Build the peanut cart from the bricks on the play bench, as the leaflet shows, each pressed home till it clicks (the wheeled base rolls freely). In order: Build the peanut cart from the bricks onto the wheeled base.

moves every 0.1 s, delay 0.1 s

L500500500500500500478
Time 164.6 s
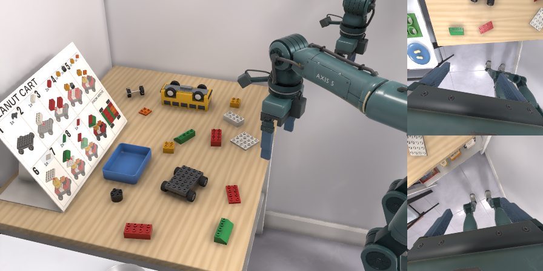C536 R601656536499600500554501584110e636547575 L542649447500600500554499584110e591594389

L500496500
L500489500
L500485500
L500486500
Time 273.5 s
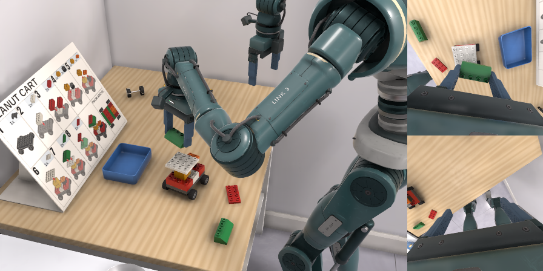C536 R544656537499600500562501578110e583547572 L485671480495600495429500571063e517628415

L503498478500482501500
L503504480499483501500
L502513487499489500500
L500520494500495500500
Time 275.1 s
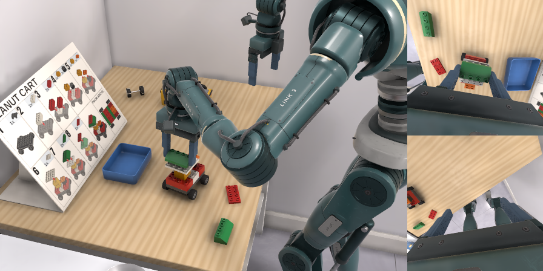C536 R544656537499600500562501578110e583547572 L487680470496600493413500549063e521626406

L500502500
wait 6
L500501501
L500502501
L500502500
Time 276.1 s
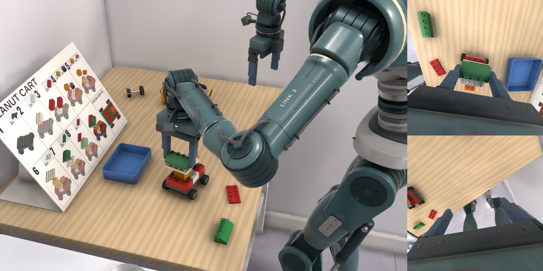C536 R544656537499600500562501578110e583547572 L487681470496600493413500549063e521626406

L500502500
L500502500
L500504500
L500507500
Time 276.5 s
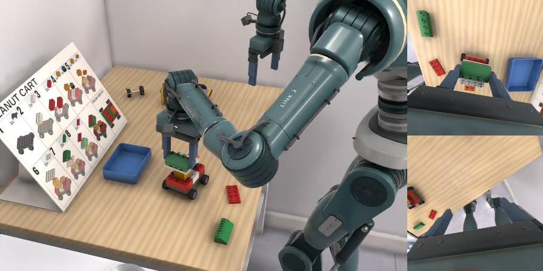C536 R544656537499600500562501578110e583547572 L487681470496600493413500549063e522627406

L500510499
L500513499
L500514499501500499500
L500515500
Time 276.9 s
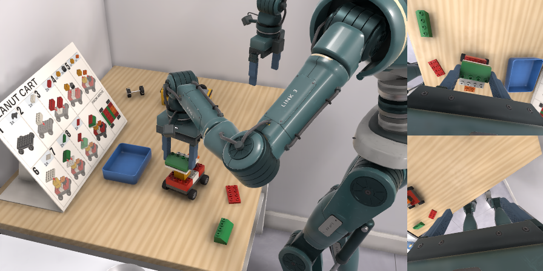C536 R545656537499600500562501578110e583547572 L486682470495600493413500549063e522627406

L500515499503500498500
L500515499504500498500
L500515499505500498500
L500515499505500498500
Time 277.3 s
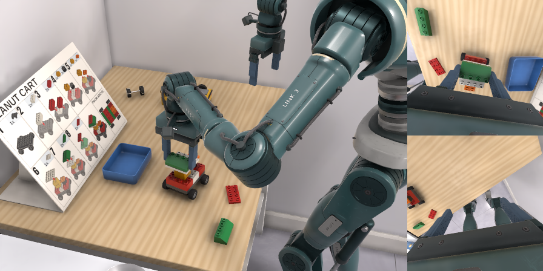C536 R545656537499600500562501578110e583547572 L487682470498600497413500550063e522626405

L500515499502500498500
L500515499499500499500
hold
L500515498500500500500
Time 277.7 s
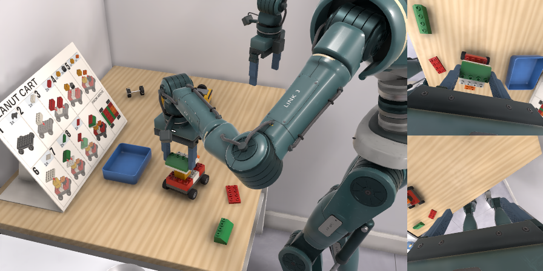C536 R545656537499600500562501578110e583547572 L487682470500600501413500550063e523626404

hold
hold
hold
L500510500
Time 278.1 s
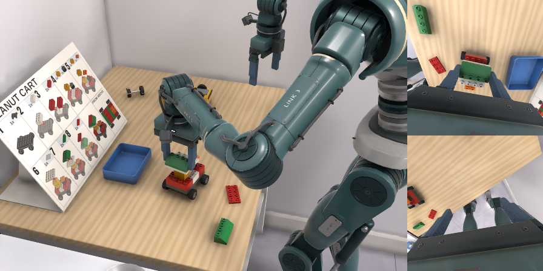C536 R545656537499600500562501578110e583547572 L487682470500600501413500550063e523626404

L500505500
L501503500
L500501500500500500514
hold
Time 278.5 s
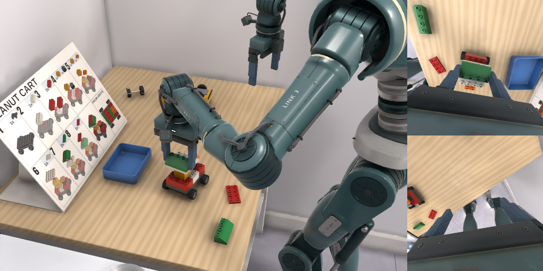C536 R544656537499600500562501578110e583547572 L487682470500600501413500550063e523626404

L500500500
hold
hold
hold
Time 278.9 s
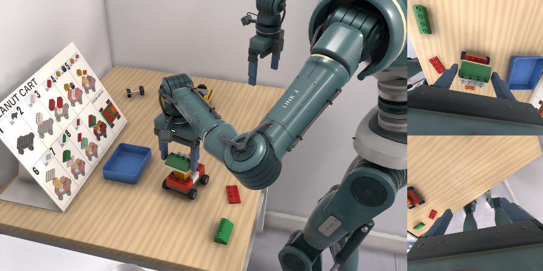C536 R544656537499600500562501578110e583547572 L487682470500600501413500550077e523626404

L500487500
L501474499500501500511
L503466496500505500500
L507467492500509500500
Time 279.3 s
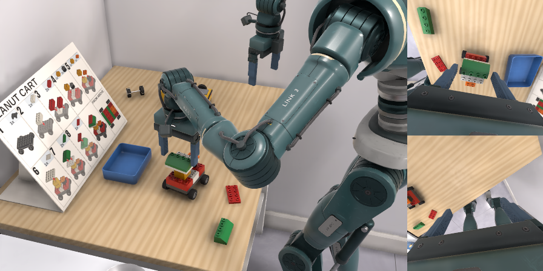C536 R544656537499600500562501578110e583547572 L487677470500600501413500550077e522624403

L510480487500514500500
L513495484500518500500
L514503483500519500500e505471479
L514505482499519500500
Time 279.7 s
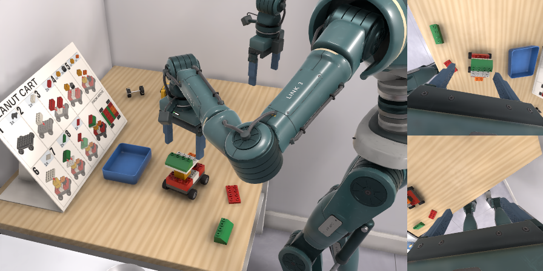C536 R544656537499600500562501578110e583547572 L491668465500600501425500566088e522614396

L514506481499519500500
L514506482500519499500
L513505486500518499500e506478489
L512504487500515499500e516504489
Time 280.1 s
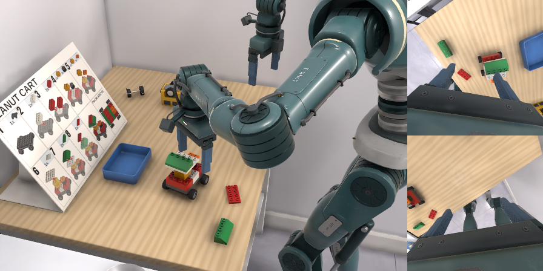C536 R544656537499600500562501578110e583547572 L497670457500600500446500584088e523598389

L512505485500514499500
L512506482500516500500
L513507482500518500500
L514509481499519500500
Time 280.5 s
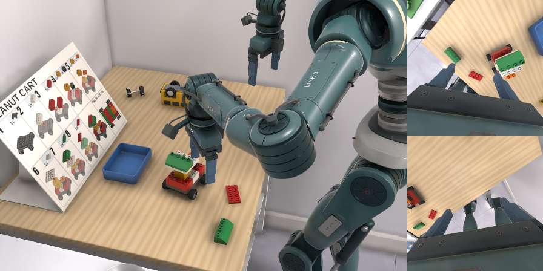C536 R544656537499600500562501578110e583547572 L502672451501600501467499594088e532603383

L513510481499519500500
L513512482499519500500e529514492
L513515483500520500500e533520495
L512518483500520500500e533521498
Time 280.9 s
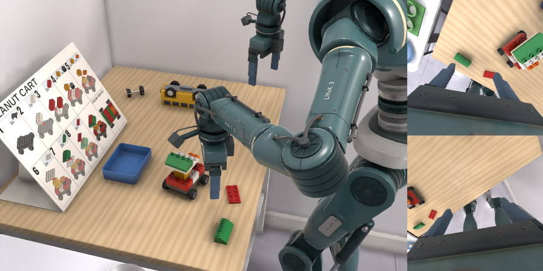C536 R544656537499600500562501578110e583547572 L507676443500600500495500600088e545608379

L510521483499519500500e532520499
L510525484499518500500e526514500
L509528487500516500500
L506528492500510500500
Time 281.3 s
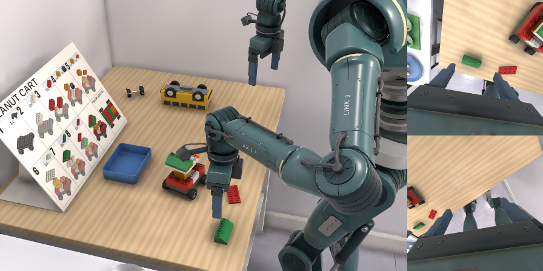C536 R544656537499600500562501578110e583547572 L512685436500600500523500597088e558616378

L502526496500504500500
L500521499
L500514500
hold
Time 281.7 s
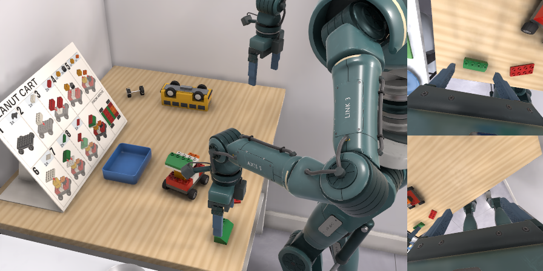C536 R544656537499600500562501578110e583547572 L514696434500600500532500595088e559617379

hold
L500500500
hold
hold
L500507500
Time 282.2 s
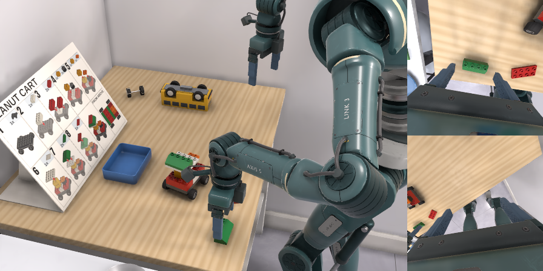C536 R544656537499600500562501578110e583547572 L514698434500600500532500595088e559618379

L499514500
L499517500
L499515500
L500512500
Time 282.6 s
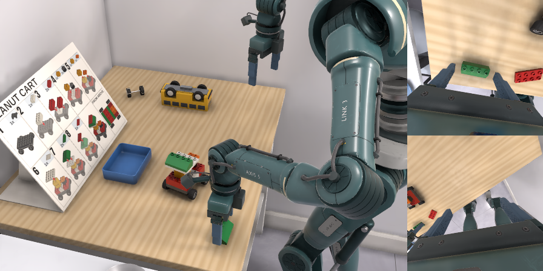C536 R544656537499600500562501578110e583547572 L513703434500600500532500595088e559620380

L500508500
L500504500
hold
hold
